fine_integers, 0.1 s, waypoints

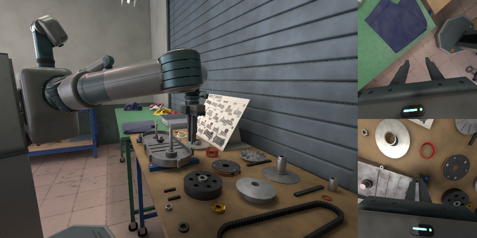R 513 -419 917, 0 0 -100, -20 -98 0, 11. L 487 380 1065, 0 0 -100, -80 -60 0, 56. Base. Camera -85 -962 1188, 67 71 -21, 73 -69 -1
51276,-41883,91730,31227,-3197,-37,1074,48688,37982,106522,-28070,14075,-1,5582,0,0,0

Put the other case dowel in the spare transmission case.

51393,-41705,90416,31261,-3210,-55,0,48690,37916,106544,-28064,14079,3,5582,-34,83,6
